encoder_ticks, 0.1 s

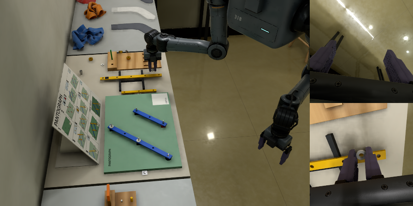R joints -8 -10 58 104 24 -91 -137, 169 -532 51, 0 -1 -100, -82 58 0, 19. L joints -31 -3 9 130 14 -99 -23, 242 308 128, 0 0 -100, 0 100 0, 94. Torso joints 536. Base. Camera 1179 676 1220, -48 -56 -67, -76 65 0
1962,1929,2707,3234,2320,1009,489,19,1691,2013,2151,3527,2202,923,1790,94,536,0,0,2048

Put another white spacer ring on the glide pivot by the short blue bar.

1914,1958,2592,3290,2393,950,535,0,1692,2013,2151,3528,2202,923,1789,94,536,0,0,2048
